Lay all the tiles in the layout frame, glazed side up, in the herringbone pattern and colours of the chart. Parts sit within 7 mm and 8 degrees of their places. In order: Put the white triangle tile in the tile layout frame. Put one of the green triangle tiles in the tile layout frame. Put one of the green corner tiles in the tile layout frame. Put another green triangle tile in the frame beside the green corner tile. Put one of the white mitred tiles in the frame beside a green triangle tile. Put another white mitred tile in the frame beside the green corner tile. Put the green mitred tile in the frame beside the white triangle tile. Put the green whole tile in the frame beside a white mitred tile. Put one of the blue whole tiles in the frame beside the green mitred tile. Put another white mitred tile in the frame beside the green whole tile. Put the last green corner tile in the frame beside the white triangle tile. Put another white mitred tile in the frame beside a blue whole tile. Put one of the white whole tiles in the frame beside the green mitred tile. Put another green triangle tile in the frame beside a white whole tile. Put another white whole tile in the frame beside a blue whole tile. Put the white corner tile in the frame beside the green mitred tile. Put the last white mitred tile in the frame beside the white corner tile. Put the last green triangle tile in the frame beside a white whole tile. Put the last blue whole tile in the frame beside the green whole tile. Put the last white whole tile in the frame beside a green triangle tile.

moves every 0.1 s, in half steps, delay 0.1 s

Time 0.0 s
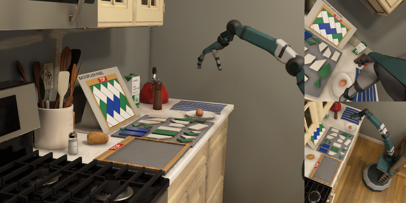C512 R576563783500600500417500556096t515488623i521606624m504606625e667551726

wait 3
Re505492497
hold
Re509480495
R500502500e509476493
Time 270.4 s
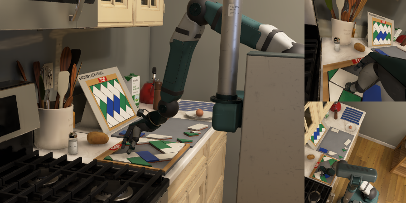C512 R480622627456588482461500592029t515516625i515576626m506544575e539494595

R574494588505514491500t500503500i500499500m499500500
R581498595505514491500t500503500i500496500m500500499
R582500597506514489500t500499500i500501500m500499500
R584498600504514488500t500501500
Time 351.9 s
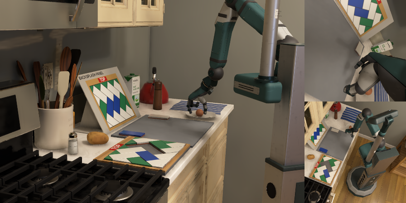C512 R564618772519596520412508547041t515508624i515585625m506543574e594479733

R620500577506528499500
R623500567507528497500
R629500556507528497500
R632502548507528497500
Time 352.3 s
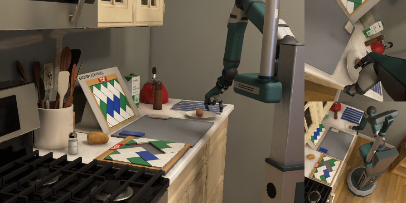C512 R589618786524595520424506564041t515508624i515585625m506543574e607479742

R636502539507528497500
R639502529507528495500
R641502519505528495500
R640504511505528495500
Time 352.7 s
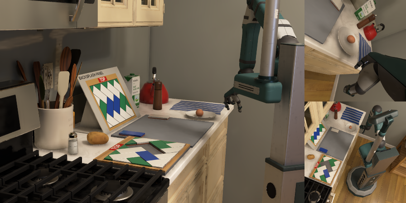C512 R616618793530594518438504579041t515508624i515585625m506543574e622480748

R639504501507526493500
R641506489507526493500
R639508479507526491500
R636510468507526491500
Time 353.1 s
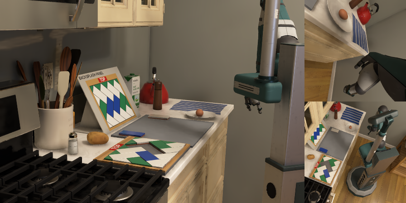C512 R644619792537592516455502589041t515508624i515585625m506543574e639481751

R627510461508522489500
R616512453506520487500
R592512455506516489500
R564512463503512490500
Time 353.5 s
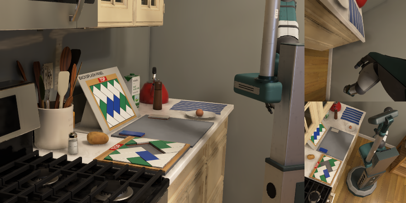C512 R669621783546588514469501595041t515508624i515585625m506543574e655484751

R536508479
R515502492
hold
hold
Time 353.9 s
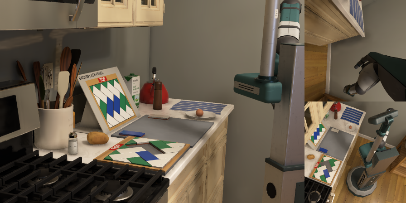C512 R675622780549586513473500596041t515508624i515585625m506543574e662487751

B500500501
B500500503
B500500507
B500500512
B500500516
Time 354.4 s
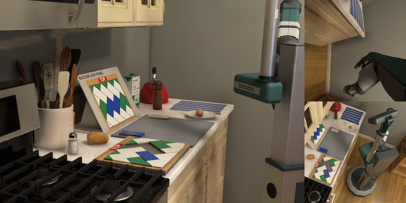C512 R674622780549586514472501596041t515508624i515585625m506543574e661487751

B500500521
B500500526
B500500531
B500500535
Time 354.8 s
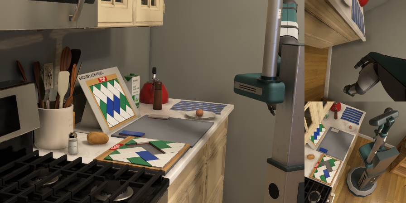C512 R667622782548586517466501594041t515508624i515585625m506543574e657487752

R498500500 B500500539
B500500543
B500500548
B500500552
